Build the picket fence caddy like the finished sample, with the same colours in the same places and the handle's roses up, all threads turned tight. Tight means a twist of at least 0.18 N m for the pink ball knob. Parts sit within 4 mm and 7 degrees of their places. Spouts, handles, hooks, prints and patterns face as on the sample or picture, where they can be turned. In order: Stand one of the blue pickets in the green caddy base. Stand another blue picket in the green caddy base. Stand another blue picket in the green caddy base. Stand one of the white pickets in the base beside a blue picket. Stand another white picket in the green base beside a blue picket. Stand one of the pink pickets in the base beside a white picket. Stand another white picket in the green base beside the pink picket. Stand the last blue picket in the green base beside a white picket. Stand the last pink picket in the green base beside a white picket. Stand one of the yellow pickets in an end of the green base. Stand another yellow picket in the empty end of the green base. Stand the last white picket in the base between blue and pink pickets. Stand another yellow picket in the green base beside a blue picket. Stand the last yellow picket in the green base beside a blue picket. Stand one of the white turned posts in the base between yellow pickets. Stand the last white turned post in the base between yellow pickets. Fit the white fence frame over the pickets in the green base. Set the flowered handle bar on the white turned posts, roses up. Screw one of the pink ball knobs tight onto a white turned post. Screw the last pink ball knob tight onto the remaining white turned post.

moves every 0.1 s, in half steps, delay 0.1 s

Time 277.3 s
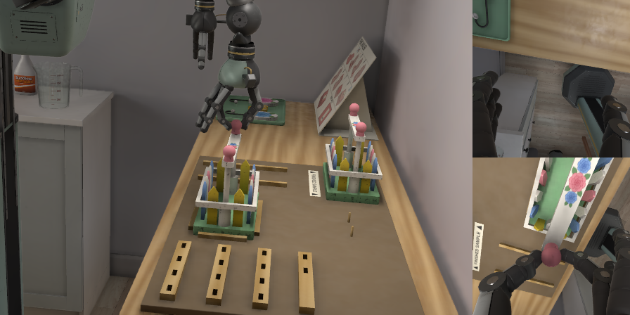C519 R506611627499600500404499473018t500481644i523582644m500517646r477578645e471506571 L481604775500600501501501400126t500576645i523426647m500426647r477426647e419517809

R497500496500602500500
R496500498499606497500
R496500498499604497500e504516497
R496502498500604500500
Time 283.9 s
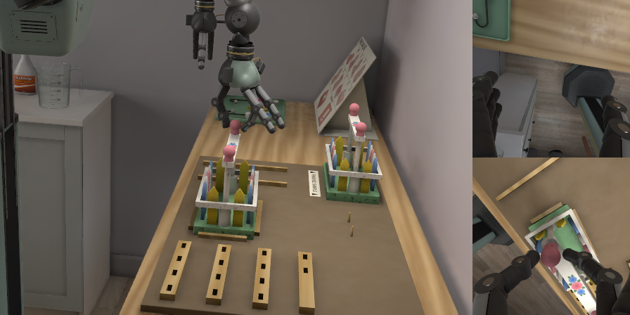C519 R506611627499600499586500449028t500476644i523602629m500522646r477603629e470500574 L481604775500600501501501400126t500576645i523426647m500426647r477426647e419517809

R496498498500526500500t500504500m500496500
R498498499500544500500t500499500m500496500
R499500497501570498500t500501500m500499500
R497500496501594498500t500509497i500498502m500487495r500498501
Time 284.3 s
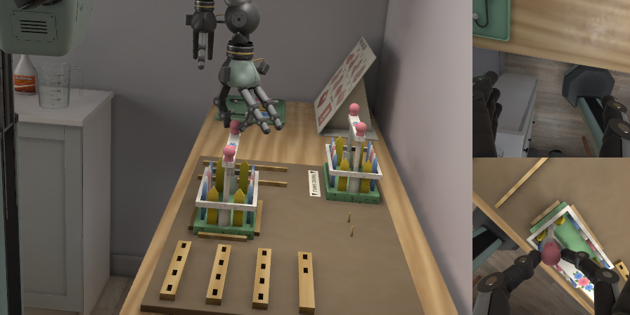C519 R505611627499600499575500434023t500479645i523602629m500519646r477603629e470501573 L481604776500600501501501400126t500576645i523426647m500426647r477426647e419517809

R495500497500606500500t500519492i500496503m500475488r500495504e504518493
R497498496500608500500t500524489i500494505m500467482r500494505
R496498498501608498500i500494505r500494505
R496498498501608498500t500523490i500494505r500494505
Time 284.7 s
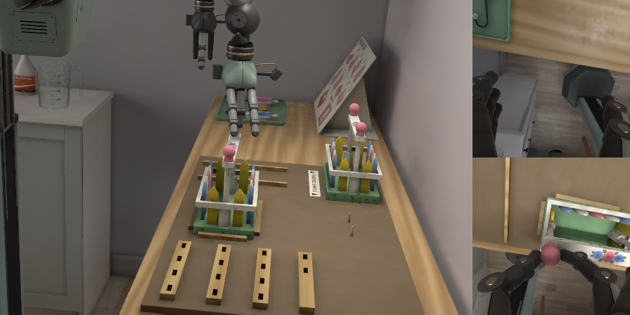C519 R505611627499600500510500400018t500480644i523599632m500516645r477599632e471506570 L481604775500600501501501400126t500576645i523426647m500426647r477426647e419518809

R496498498500606500500i500493505r500493505e505516498
R496498498500608500500i500493504m500469483r500493505
R496498498498608499500i500493504r500493504
R495500497500608500500i500493504r500493504
